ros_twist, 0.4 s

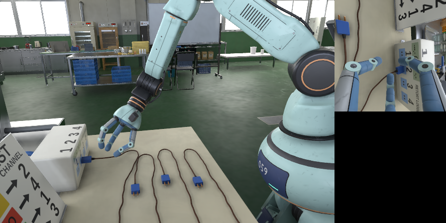R 545 -141 96, 58 37 -72, 77 -52 36, 42, tips 0 -29 147, 25 14 147, -25 15 146. Base. Camera 469 557 445, -15 -93 -32, -99 17 -2

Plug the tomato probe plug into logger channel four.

twist: {linear: {x: -0.052, y: 0.055, z: -0.003}, angular: {x: 0.01, y: 0.00, z: 0.71}}
gripper: {position: 0.042}
thumb: {thumb_x: 0.000, thumb_y: 0.000, thumb_z: 0.000}
index: {index_x: 0.000, index_y: 0.000, index_z: 0.000}
middle: {middle_x: 0.000, middle_y: 0.000, middle_z: 0.000}
cmd_vel: {linear: {x: 0.000, y: 0.000}, angular: {z: 0.000}}
